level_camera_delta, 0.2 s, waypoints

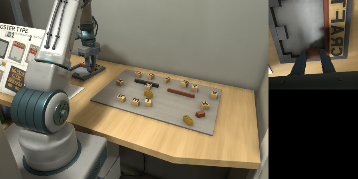R -214 461 1000, 1 100 0, 53 0 85, 29. Base. Camera 503, 1 51 86, 100 -2 0

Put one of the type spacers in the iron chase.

R503510499500500500495 B500500500
